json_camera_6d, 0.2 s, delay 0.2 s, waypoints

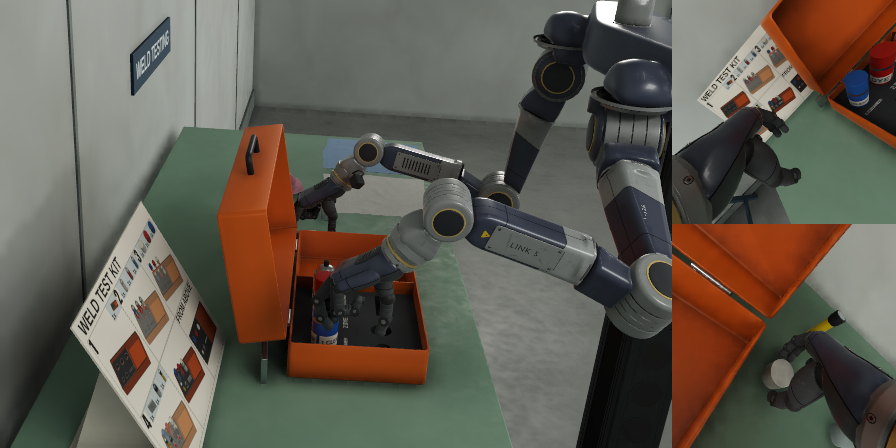R -53 25 1951, -7 91 40, -100 -6 -3, 57, tips 15 11 124, 24 83 125, 6 83 126, -10 40 66, -22 39 60. L 28 146 1259, -7 91 40, 97 16 -20, 60, tips 15 -9 125, 24 -84 126, 6 -85 126, -10 -40 66, -22 -39 59. Base. Camera 837, 7 -91 -40
{"right": {"position": [-0.053, 0.025, 1.951], "rotation": [0.004, 0.401, -0.916, -0.998, -0.062, -0.032], "gripper": 0.057, "thumb": [0.015, 0.011, 0.124], "index": [0.024, 0.083, 0.125], "middle": [0.006, 0.083, 0.126], "ring": [-0.010, 0.040, 0.066], "little": [-0.022, 0.039, 0.060]}, "left": {"position": [0.028, 0.146, 1.259], "rotation": [0.251, -0.376, 0.892, 0.966, 0.163, -0.203], "gripper": 0.060, "thumb": [0.015, -0.009, 0.125], "index": [0.024, -0.084, 0.126], "middle": [0.006, -0.085, 0.126], "ring": [-0.010, -0.040, 0.066], "little": [-0.022, -0.039, 0.059]}, "base": [0.000, 0.000, 0.000]}

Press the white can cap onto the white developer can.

{"right": {"position": [-0.053, 0.028, 1.952], "rotation": [0.004, 0.401, -0.916, -0.998, -0.063, -0.032], "gripper": 0.057, "thumb": [0.015, 0.013, 0.124], "index": [0.024, 0.081, 0.125], "middle": [0.006, 0.081, 0.125], "ring": [-0.010, 0.040, 0.066], "little": [-0.021, 0.039, 0.060]}, "left": {"position": [0.028, 0.146, 1.259], "rotation": [0.246, -0.377, 0.893, 0.967, 0.160, -0.198], "gripper": 0.060, "thumb": [0.015, -0.010, 0.125], "index": [0.023, -0.085, 0.126], "middle": [0.006, -0.085, 0.126], "ring": [-0.010, -0.040, 0.065], "little": [-0.021, -0.039, 0.058]}, "base": [0.000, 0.000, 0.000]}
